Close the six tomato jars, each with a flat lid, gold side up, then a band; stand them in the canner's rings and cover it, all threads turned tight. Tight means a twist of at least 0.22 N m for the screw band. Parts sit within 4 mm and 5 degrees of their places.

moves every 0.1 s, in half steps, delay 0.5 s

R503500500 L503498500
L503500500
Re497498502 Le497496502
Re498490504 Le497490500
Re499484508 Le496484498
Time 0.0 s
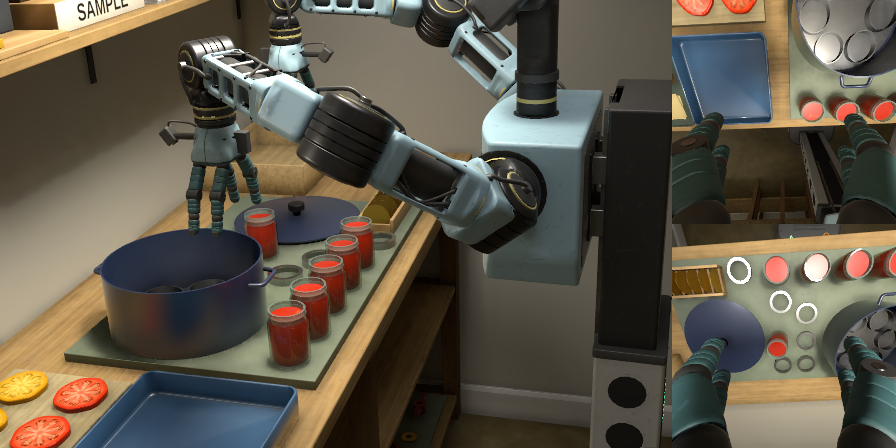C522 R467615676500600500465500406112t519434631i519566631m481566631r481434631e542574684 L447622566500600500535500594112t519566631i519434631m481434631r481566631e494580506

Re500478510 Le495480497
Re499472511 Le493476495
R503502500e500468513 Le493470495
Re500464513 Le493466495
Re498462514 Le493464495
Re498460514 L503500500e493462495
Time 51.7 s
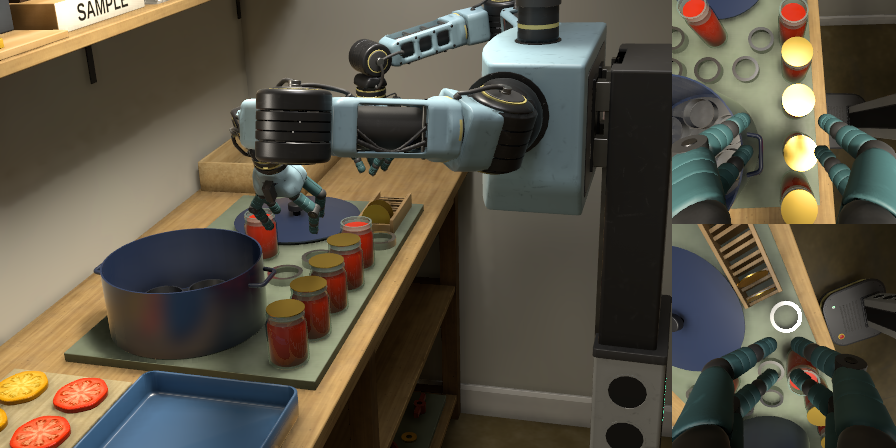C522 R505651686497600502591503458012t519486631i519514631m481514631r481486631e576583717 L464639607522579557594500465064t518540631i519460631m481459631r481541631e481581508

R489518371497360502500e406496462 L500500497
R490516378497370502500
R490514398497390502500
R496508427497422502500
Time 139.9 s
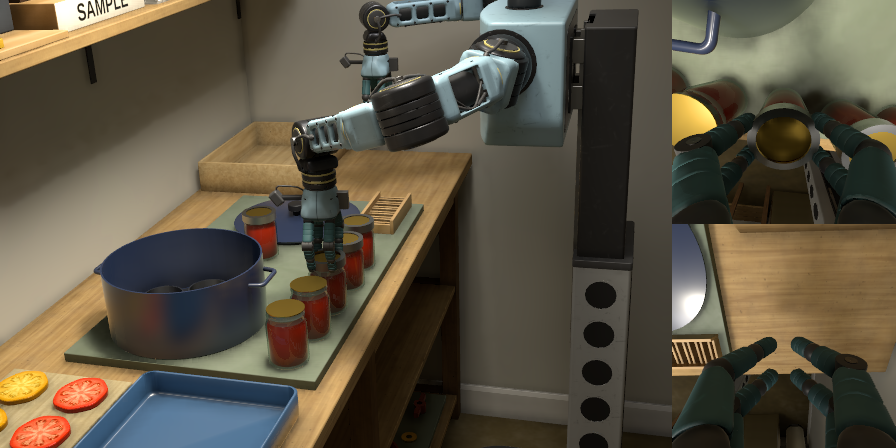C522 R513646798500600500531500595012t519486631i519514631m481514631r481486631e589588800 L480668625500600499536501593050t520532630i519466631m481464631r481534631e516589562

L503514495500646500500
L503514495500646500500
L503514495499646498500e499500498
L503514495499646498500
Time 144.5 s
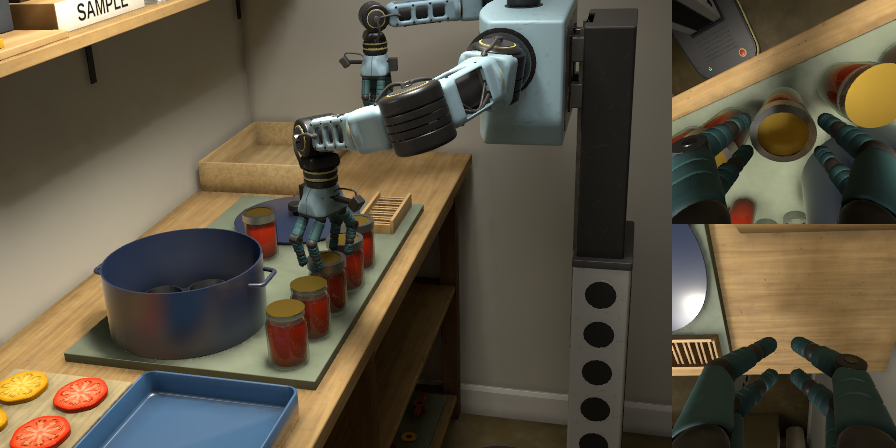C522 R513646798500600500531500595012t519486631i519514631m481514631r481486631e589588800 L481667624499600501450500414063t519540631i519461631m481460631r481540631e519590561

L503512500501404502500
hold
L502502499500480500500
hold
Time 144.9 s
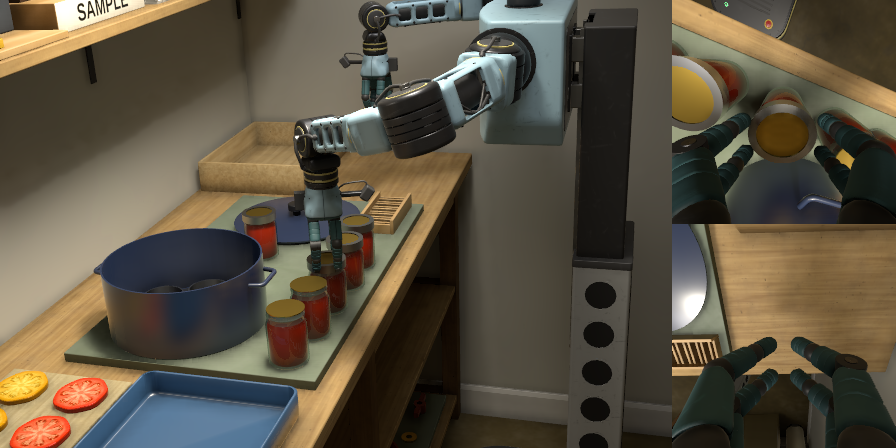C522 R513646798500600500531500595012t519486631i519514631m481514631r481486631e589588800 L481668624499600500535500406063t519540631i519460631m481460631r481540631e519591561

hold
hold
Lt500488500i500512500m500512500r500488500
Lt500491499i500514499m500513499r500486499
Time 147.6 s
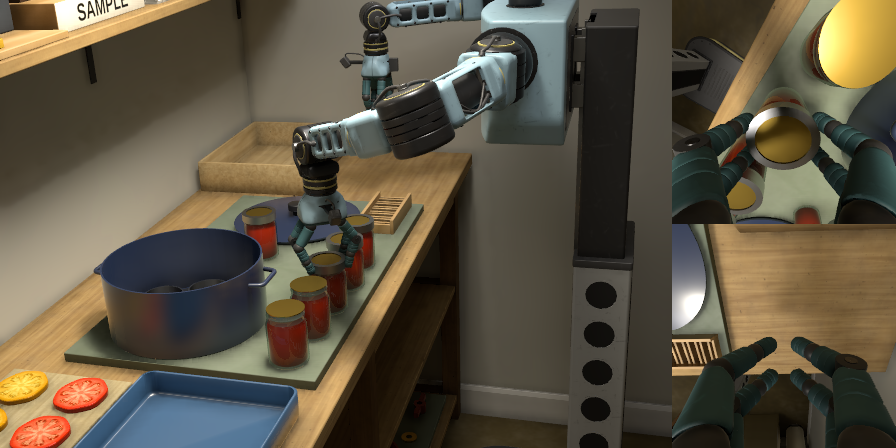C522 R513647798500600500531500595012t519486631i519514631m481514631r481486631e589589800 L481670625501600501400501502053t520533630i519464631m481465631r481533631e517591562

hold
hold
hold
Rt500494500i500505500m500506500r500494500 L499508496500502500500t498474492i500542485m500541485r500460484
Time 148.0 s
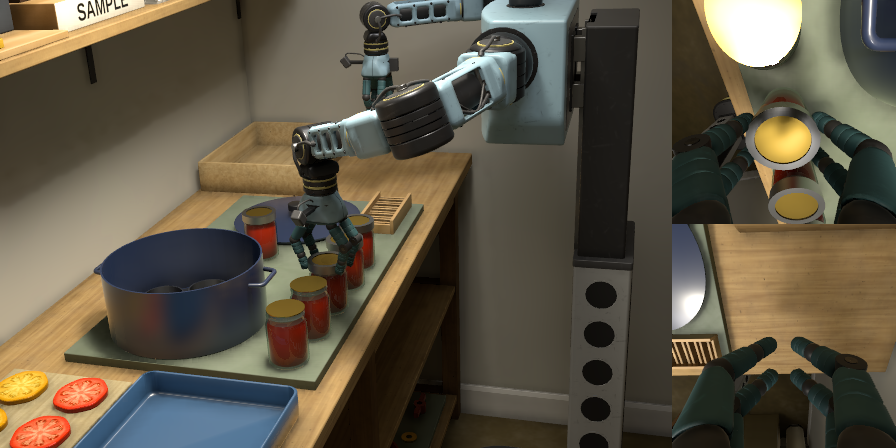C522 R513647798500600500531500595012t519486631i519514631m481514631r481486631e589589800 L481670625501600501419501559052t521533630i519464631m481465631r481533631e517591562

Rt500482500i500517500m500518500r500482500 L501498494t499491499i500515498m500515498r500485498
Rt500473500i500527500m500527500r500473500 L499496496t500501500i500499500m500499500r500501500
L500496497500502500500t500503500i500497500m500497500r500503500
Lt500505500i500496500m500496500r500505500
R502500503500498500500 L503492498
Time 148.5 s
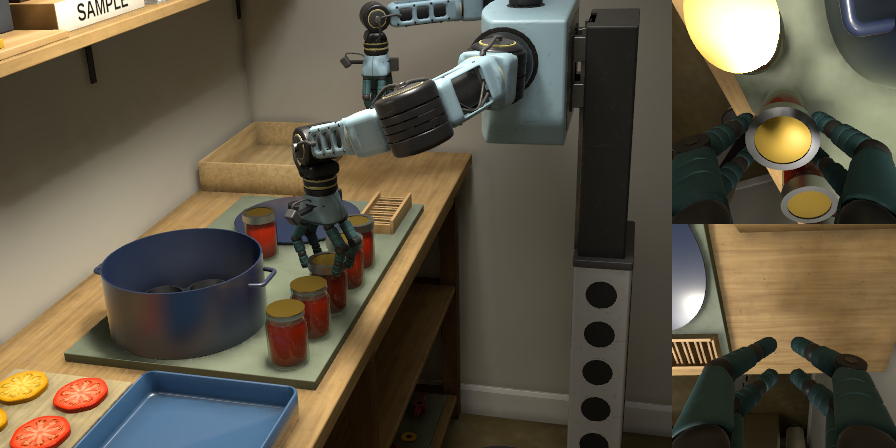C522 R513647798500600500531500595014t519485631i519515631m481515631r481485631e589589800 L481670625501600501422501562053t521533630i519464631m481465631r481533631e517591562

R500512528500486500500 L500464497500496500500
R496526559500470500500 L493436495500488500500i500500499r500502500
R492542596500452500500r500499500 L472416487500458500500t499501501i500501500
R489552618501442502500 L446414477498424501500
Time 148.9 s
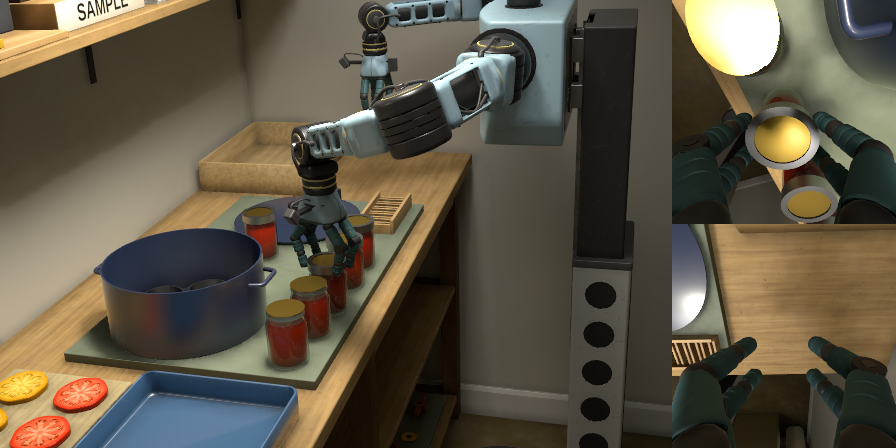C522 R513646798500600500531500595064t519459631i519539632m481539631r481461631e589589800 L481670624502600500422501563059t521536630i519461631m481461631r481536631e517591562

R490550616501444502500 L423428467498394501500t498501501r500501500
R490542597501452502500 L411444461500376500500
R494526561501468502500 L404454459500368500500
R498512530 L405460458498370501500e469484522
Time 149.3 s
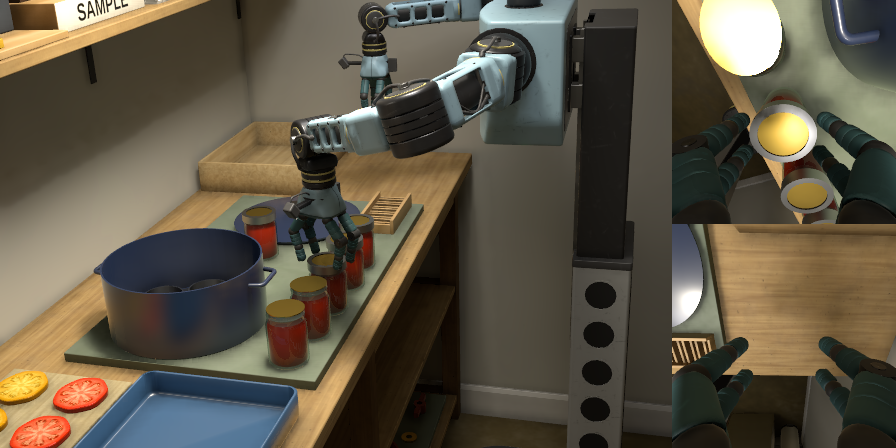C522 R512649803501600500522500598067t519458631i519542631m481541631r481459631e588589800 L480664624501600501420501560063t521539630i519460631m481460631r481539631e519590560

L419466462498386501500e470480524
L436472471498408501500e472486520
L462484481498442501500e483494514
Le489498509
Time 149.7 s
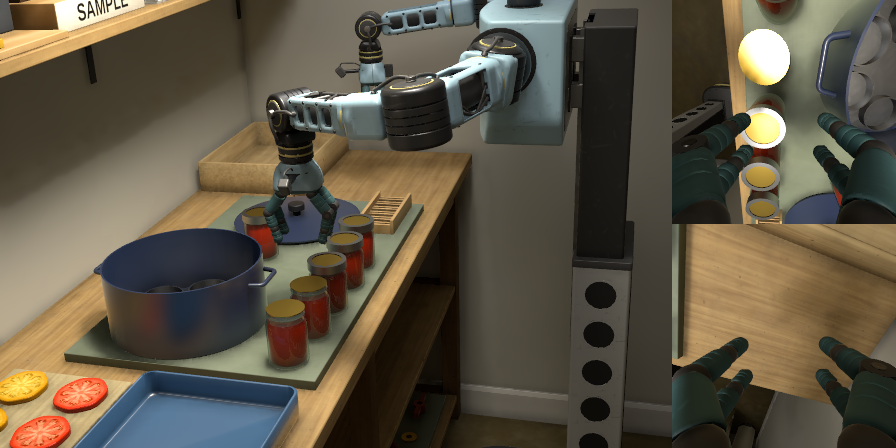C522 R510657822501600499490501599067t519458631i519542631m481541631r481458631e582591800 L465651618501600501400501496064t519540631i519460631m481460631r481539631e517588562

L495498497
hold
L502498499
hold
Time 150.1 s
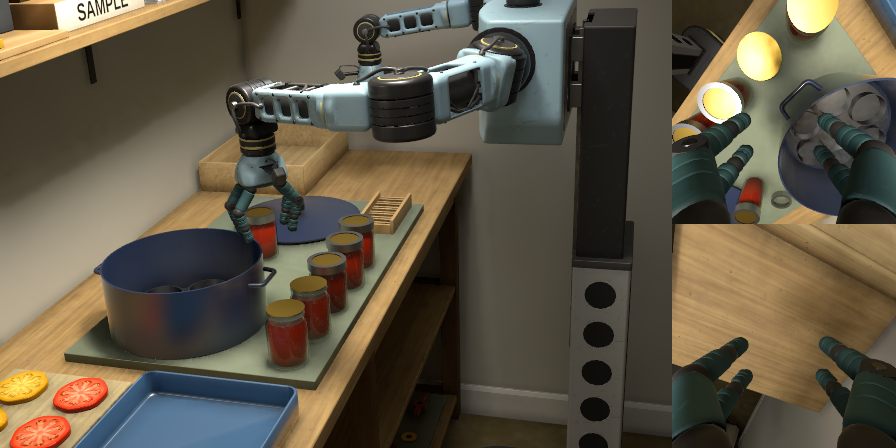C522 R510658823500600500487500599067t519458631i519542631m481541631r481458631e582591800 L454647613501600501418501443064t519540631i519460631m481460631r481540631e513586565

B500502503
B502506512
B504513525
B506520538
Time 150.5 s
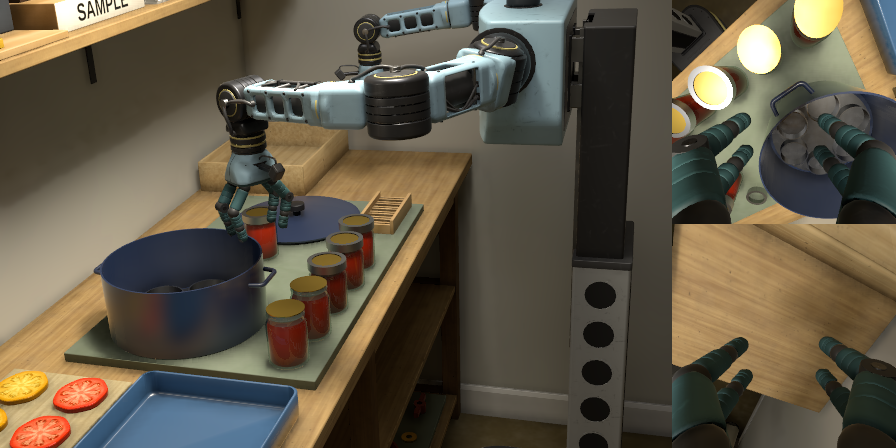C522 R510658824500600500487500599067t519458631i519542631m481541631r481458631e582591800 L453646613500600500420500440063t519540631i519460631m481460631r481540631e513585565

B507526550
B509532560
R502496496 B510536569
B510539575
B510541578
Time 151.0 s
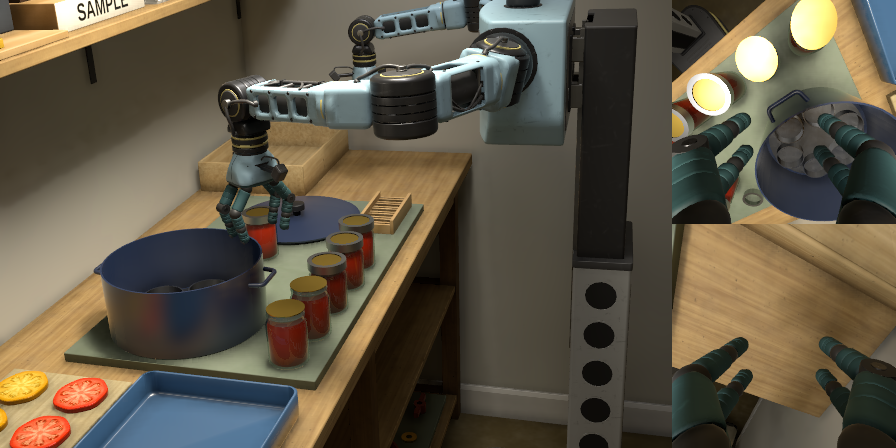C522 R498658815500600499481501598067t519458631i519542631m481541631r481458631e571591795 L454646601500600500424500435063t519540631i519460631m481460631r481540631e517585556

B510542579
B510541578
B509539575
B509536569
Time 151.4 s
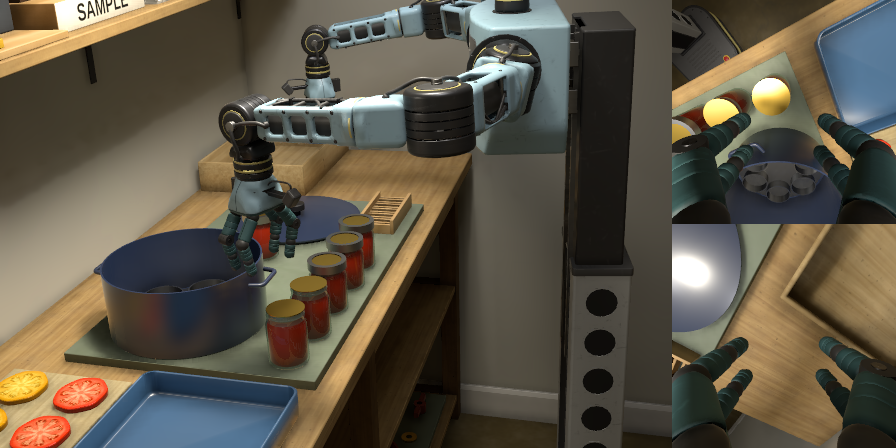C522 R468658786500600500465500594067t519458631i519542631m481541631r481458631e540591776 L460646568500600500436500424063t519540631i519460631m481460631r481540631e532585532

B508532560
B507526550
B506520539
B504513526
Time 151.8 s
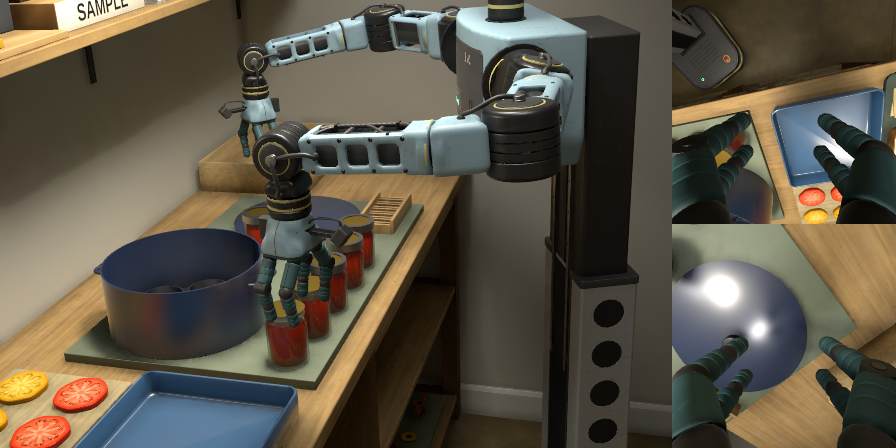C522 R434658734500600500443500582067t519458631i519542631m481541631r481458631e509591747 L481646521500600500457501410063t519540631i519460631m481460631r481540631e557585507

B502506512
hold
hold
hold
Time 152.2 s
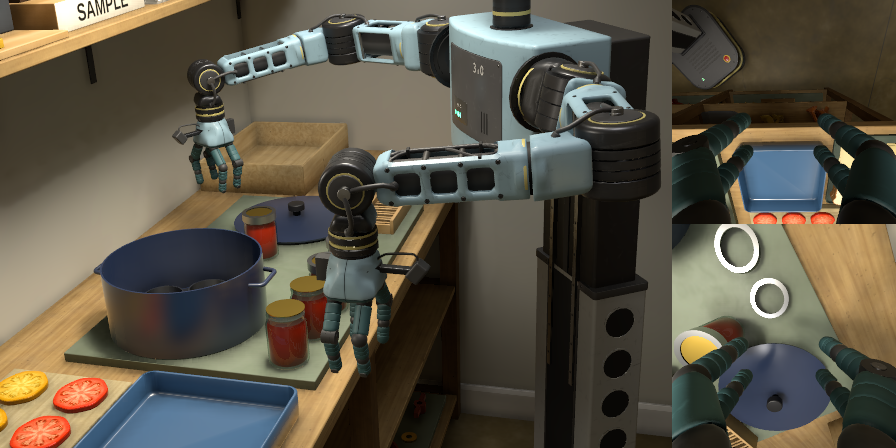C522 R421657702500600500432500573067t519458631i519542631m481541631r481458631e492591724 L498647497500600501470501405063t519540631i519460631m481460631r481540631e576586494

hold
hold
hold
hold
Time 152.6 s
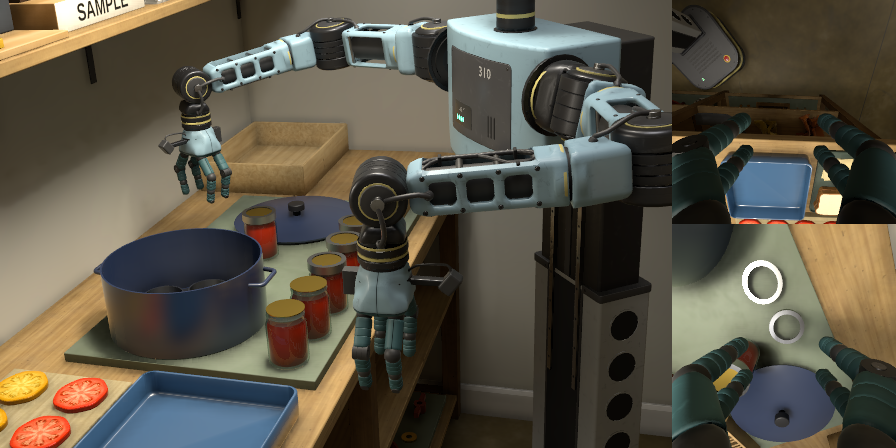C522 R418658695500600500430500571067t519458631i519542631m481541631r481458631e490591720 L502646493500600500473500404063t519540631i519460631m481460631r481540631e578585492

hold
R501530504
R502564506
R502602506
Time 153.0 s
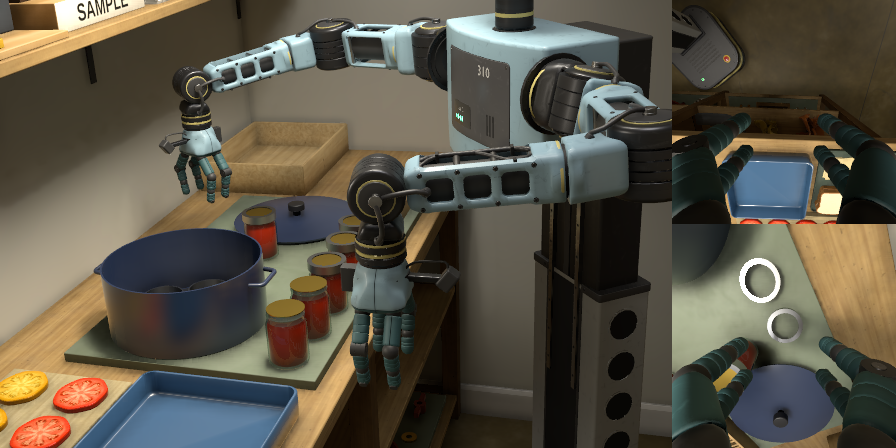C522 R418658695500600500430500571067t519458631i519542631m481541631r481458631e490591720 L502646493500600500473500404063t519540631i519460631m481460631r481540631e578585492

R502620503
R502626503
R504618502
R504594502
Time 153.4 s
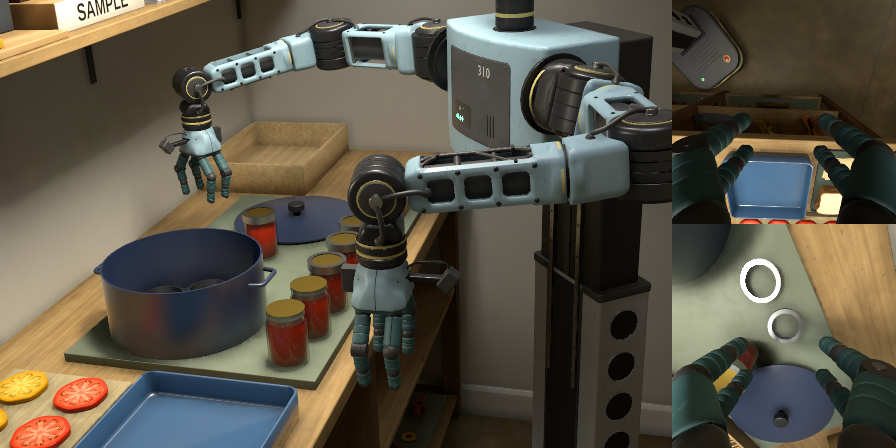C522 R418661696500600500430500571067t519458631i519542631m481541631r481458631e490592720 L502646493500600500473500404063t519540631i519460631m481460631r481540631e578585492

R503566500
R503536500
R503516500
hold
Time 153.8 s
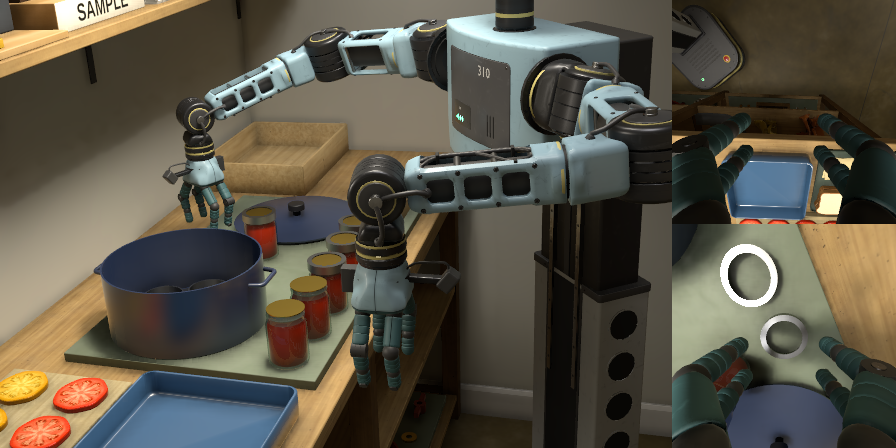C522 R418681696501600500430501571067t519458631i519542631m481541631r481458631e487599716 L502646493500600500473500404063t519540631i519460631m481460631r481540631e578585492

hold
hold
Rt500511500i500489500m500488500r500512500
hold
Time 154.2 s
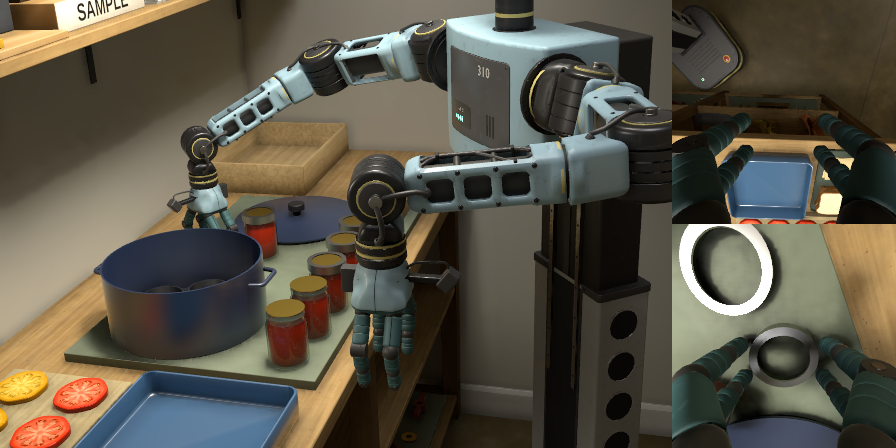C522 R418690696500600500430501571067t519458631i519542631m481541631r481458631e486602713 L502646493500600500473500404063t519540631i519460631m481460631r481540631e578585492

Rt500511500i500489500m500488500r500512500
Rt500504499i500493499m500493499r500507499
Rt500514497i500476495m500476495r500523495
Rt500524493i500461487m500462487r500537487
Rt500527492i500457484m500458484r500541484
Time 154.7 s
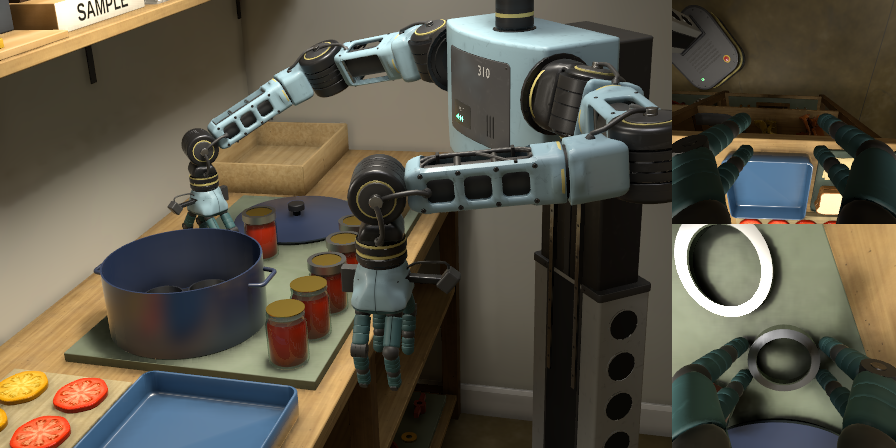C522 R418690696500600500430500571060t519462631i519538632m481538631r481462631e486602714 L502646493500600500473500404063t519540631i519460631m481460631r481540631e578585492

Rm500459485r500540485
hold
hold
R503480500
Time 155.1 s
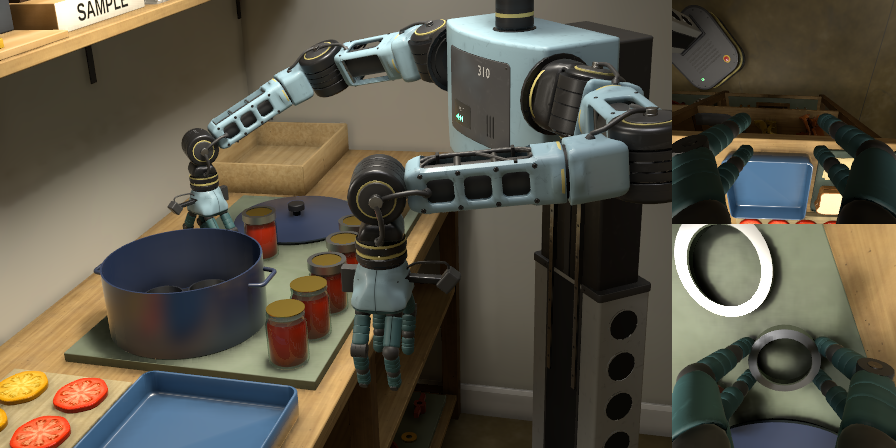C522 R418690696500600500430500571055t519465631i519536631m481535631r481465631e486602714 L502646493500600500473500404063t519540631i519460631m481460631r481540631e578585492

R503446500
R502404499
R502366499
R507346487500494500500
R517342466500484500500
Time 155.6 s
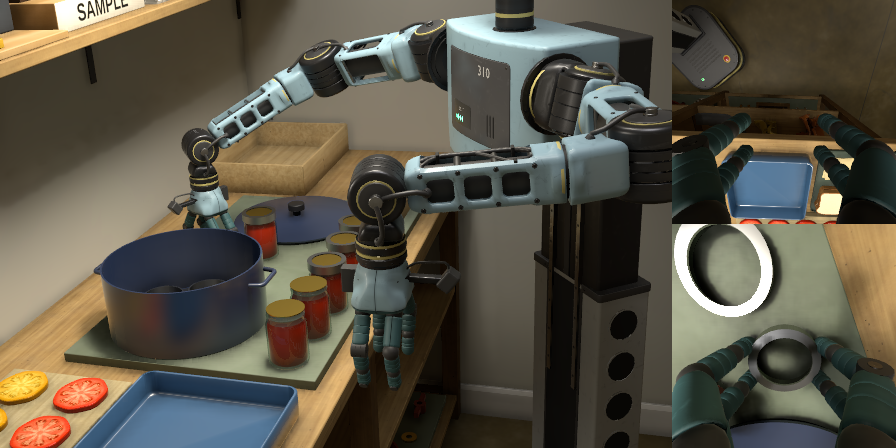C522 R418689696500600500430500571054t520466630i519536631m481535631r481466631e486602714 L502646493500600500473500404063t519540631i519460631m481460631r481540631e578585492

R531366432500466500500
R545404396502448499500e497472500
R557446366502432499500e483480485
R563474348500424497500
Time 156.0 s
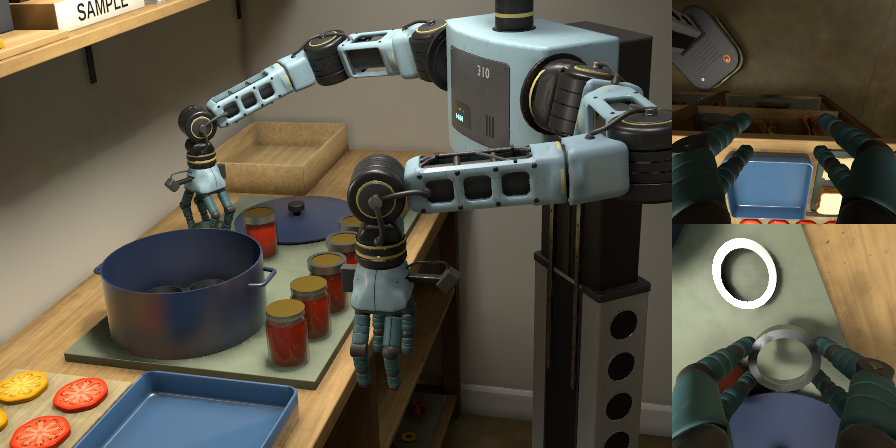C522 R418671696500600500429500571054t520466630i519536631m481535631r481466631e489596719 L502646493500600500473500404063t519540631i519460631m481460631r481540631e578585492

R568492341499422498500
R568498338499420498500
R570500340499420498500
R568500338499420498500
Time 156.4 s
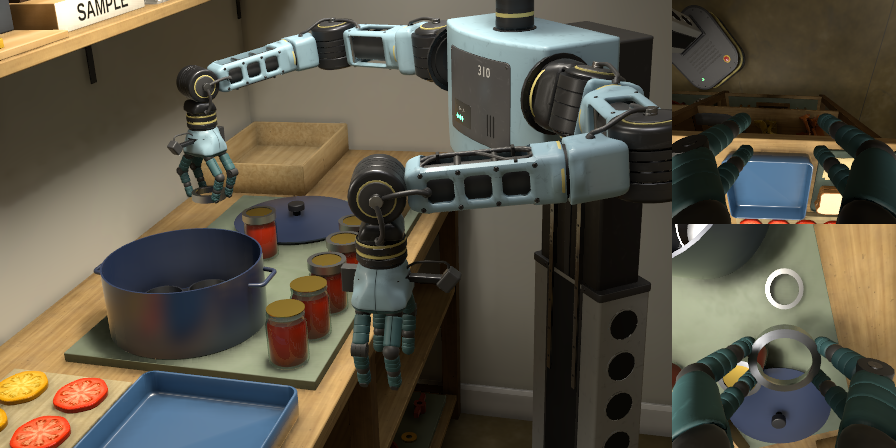C522 R424654682499600500414499551054t520466630i519536631m481535631r481466631e490591721 L502646493500600500473500404063t519540631i519460631m481460631r481540631e578585492

R568500338499420498500
R568500338499420498500e447500404
R570500340499420498500e449496390
R570500340499420498500
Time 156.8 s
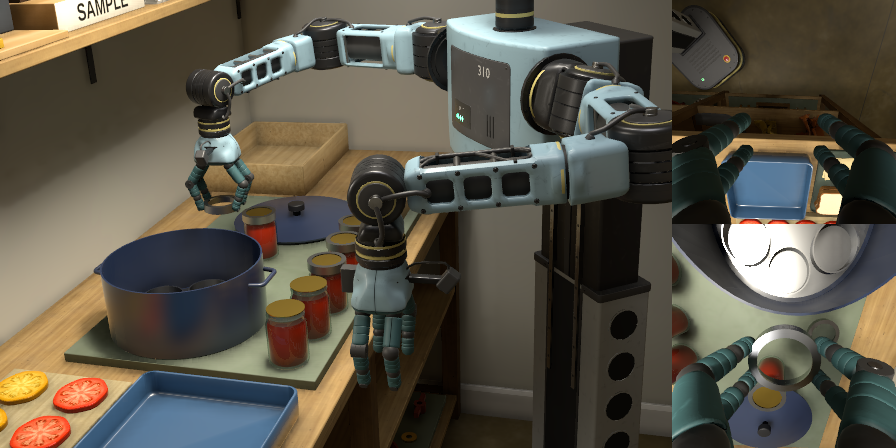C522 R435653653499600500400499504054t520466630i519536631m481535631r481466631e484590714 L502646493500600500473500404063t519540631i519460631m481460631r481540631e578585492

R570504340497420500500
R568508341497420500500
R567514343497420500500
R568520344497422500500
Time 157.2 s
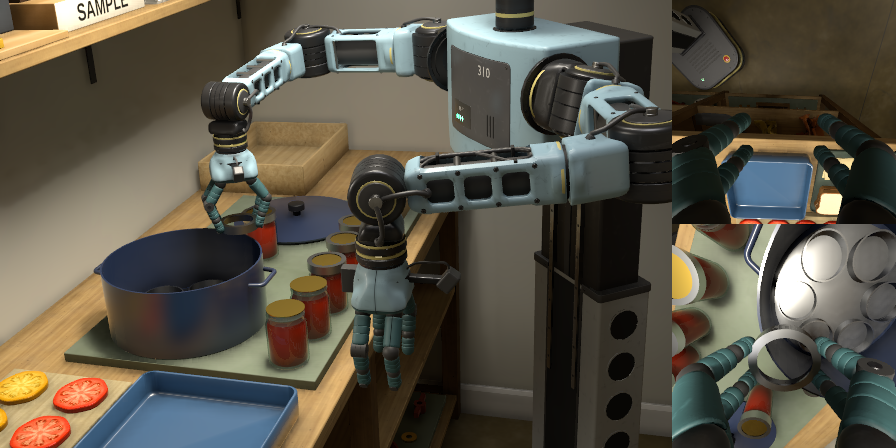C522 R445653630500600501406500465054t520466630i519536631m481535631r481466631e476591699 L502646493500600500473500404063t519540631i519460631m481460631r481540631e578585492

R562522356497428500500
R554520378498440501500i501458484m501460484r501539485
R540514415498456501500i501458484m501460484r501539485
R522508454i501458484m501460484r501539485
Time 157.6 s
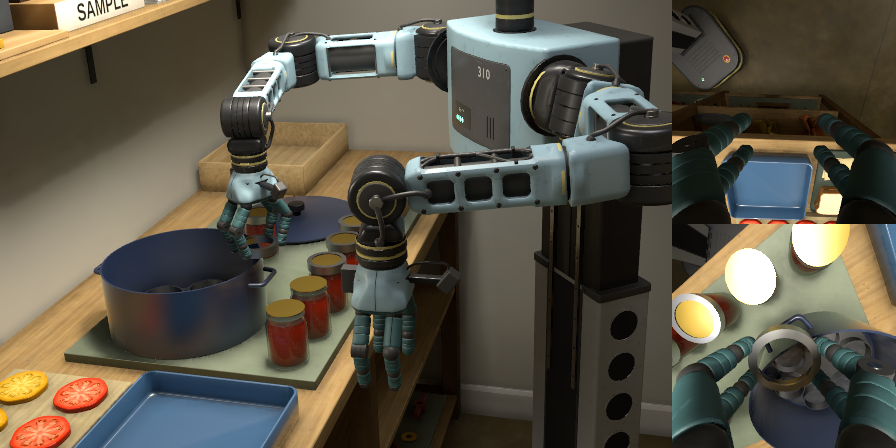C522 R456654600500600501435501424054t520466630i519536631m481535631r481466631e470591678 L502646493500600500473500404063t519540631i519460631m481460631r481540631e578586492

R510502484i501458484m501460485r501539486
Ri501458485m501460485r501539486
Ri501458485m501460485r501539486
Ri501458484m501460484r502539485
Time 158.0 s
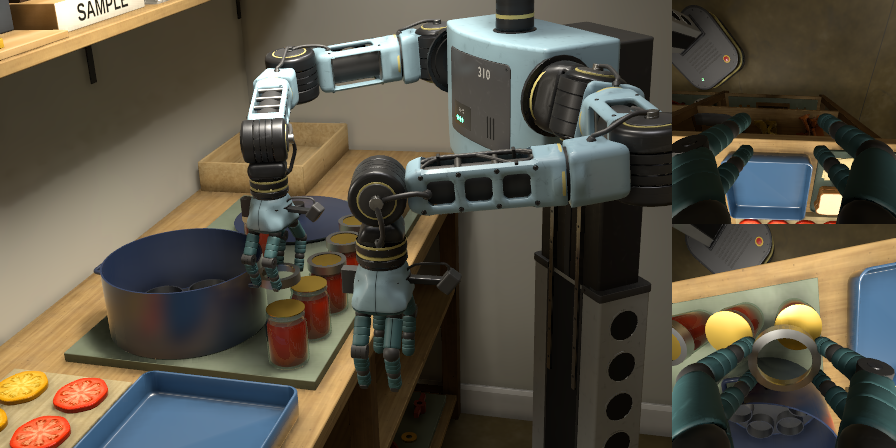C522 R465657581500600501463501407054t520466630i519536631m481534631r481466631e471594658 L502646493500600500473500404063t519540631i519460631m481460631r481540631e578586492

Ri502458484m502460484r502539485
Ri502458484m502460484r502539485
Ri502458484m502460484r502539485
R499498506i502458484m502460484r502539485
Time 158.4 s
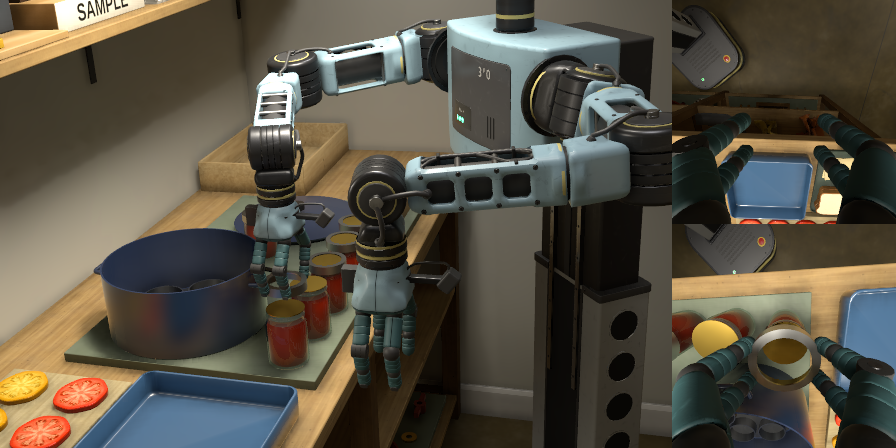C522 R465658580500600500465500406054t520466630i519536631m481534631r481466631e472594656 L502646493500600500473500404063t519540631i519460631m481460631r481540631e578586492

Ri502458484m502460484r502539485
Ri502458484m502460484r502539485
Ri502458484m502460484r502539485
R501500502i502458484m502460484r502539485
Ri502458484m502460484r502539485
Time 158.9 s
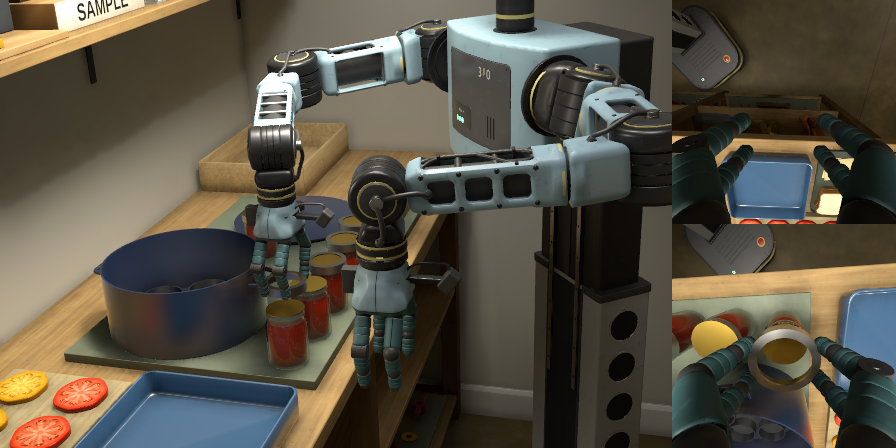C522 R465658579500600500465500406054t520466630i519536631m481534631r481466631e472594656 L502646493500600500473500404063t519540631i519460631m481460631r481540631e578586492

R501504502t499529491i502453480m502455480r502544481
R500520503t499532489i502449476m502451476r502548477
R497538502t499533489i502448475m502450476r502549477
R497552502498500501500i502448474m502450475r502549476
R500554503i502448474m502450475r502549476
R501544504i502448474m502450475r502549476
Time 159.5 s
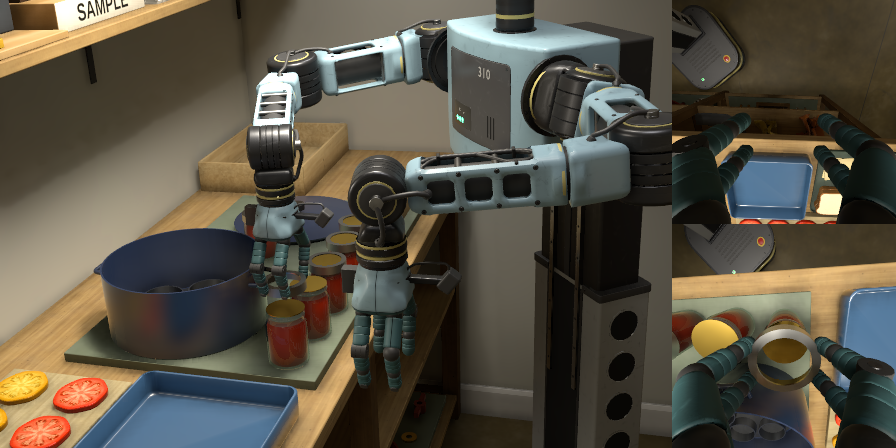C522 R465658580500600500465500406054t520466630i519536631m481534631r481466631e472594656 L502646493500600500473500404063t519540631i519460631m481460631r481540631e578586492

R502532503498506501500i502448474m502450475r502549476
R502518503500544500500i502448474m502450475r502549476
R501512504500588500500i502448474m502451475r502549476
R501512504500624500500i502449475m502451475r502549476
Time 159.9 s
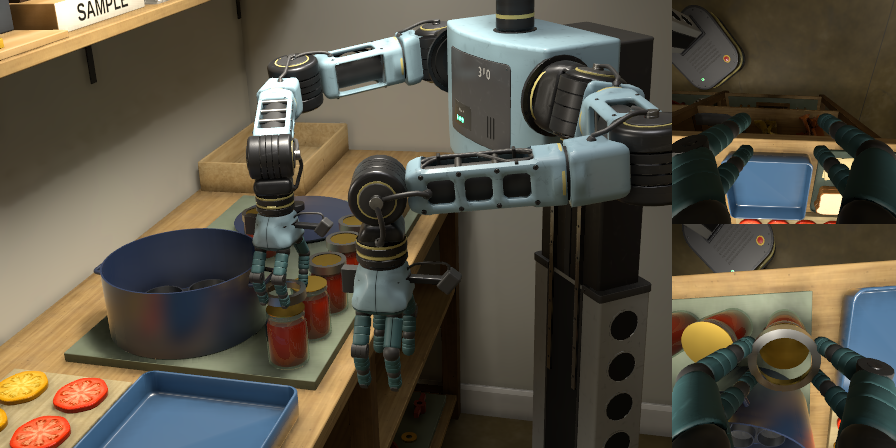C522 R464664579500600500465500406053t520466630i519536631m481534631r481466631e472597655 L502646493500600500473500404063t519540631i519460631m481460631r481540631e578586492

R501512504500640500500i502449475m502451475r502549476
R501514504500644500500i502449475m502451475r502549476
R502514503500644500500i502449475m502451475r502549476
R502514503500646500500i502449475m502451475r502549476
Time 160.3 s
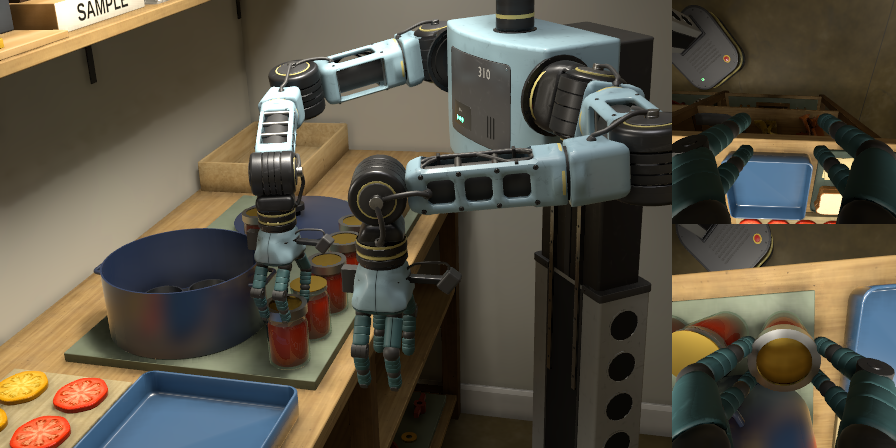C522 R464668579499600500455499411053t520466630i519536631m481534631r481466631e473599655 L502646493500600500473500404063t519540631i519460631m481460631r481540631e578586492

R502514503500646500500i502449475m502451475r502549476
R502514503500646500500
R502514503500646500500
R502514503500646500500
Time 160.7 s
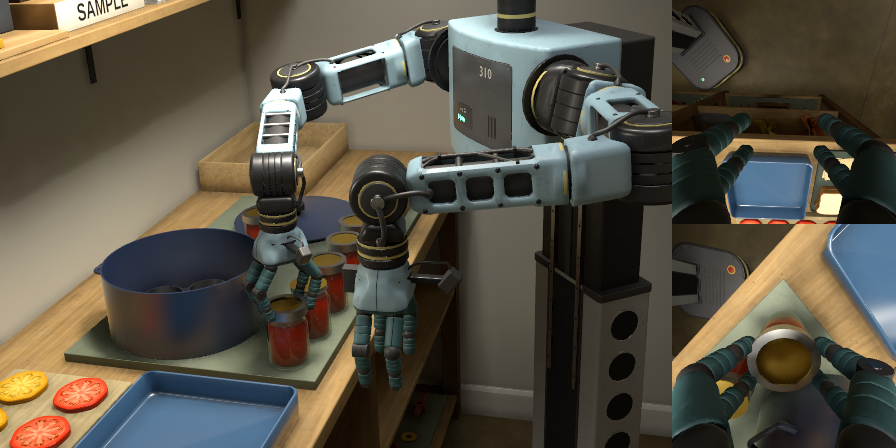C522 R465668580499600500403499476053t520466630i519536631m481534631r481466631e473600655 L502646493500600500473500404063t519540631i519460631m481460631r481540631e578586492

R501514502500644500500
R501514502500644500500t498533488i500449476m500451476
R501514502500644500500
R501514502500646500500
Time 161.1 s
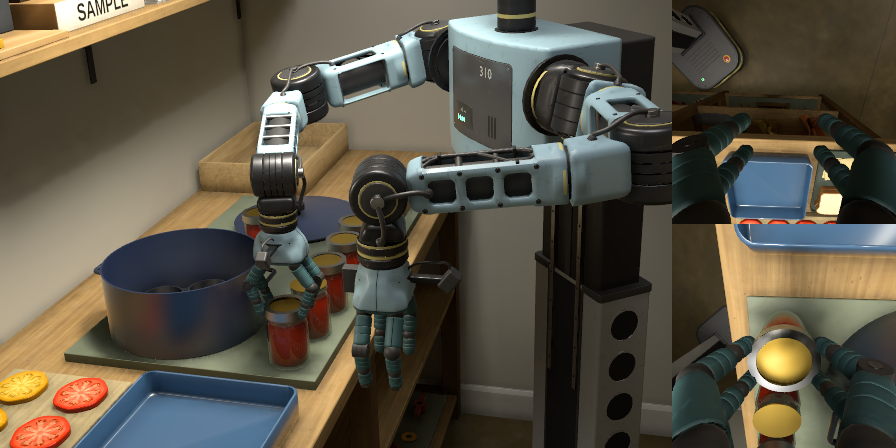C522 R465668579500600500416500554053t520466630i519536631m481534631r481466631e473602655 L502646493500600500473500404063t519540631i519460631m481460631r481540631e578586492

R501514502500646500500
R500514503500646500500
R500514503500646500500
R500514503500646500500
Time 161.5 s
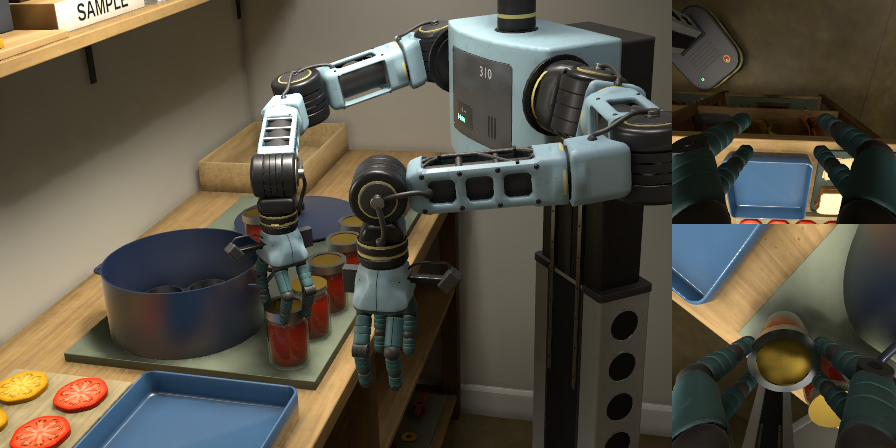C522 R465669579500600500471500596053t520466630i519536631m481534631r481466631e473604655 L502646493500600500473500404063t519540631i519460631m481460631r481540631e578586492

R500514503500646500500
R500514503500646500500
R498514504500644500500
R498514504500644500500
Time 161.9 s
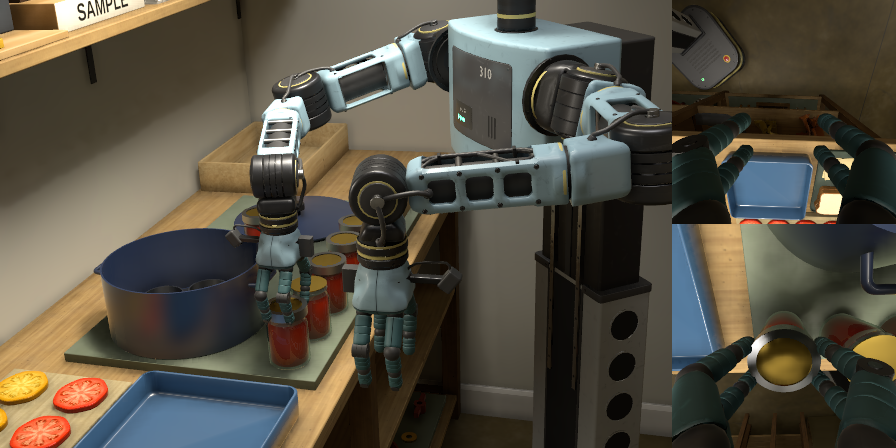C522 R465669579500600500550500587053t520466630i519536631m481534631r481466631e474605655 L502646493500600500473500404063t519540631i519460631m481460631r481540631e578586492

R498514504500646500500
R499514506500646500500
R499514506500646500500
R499510506500646500500
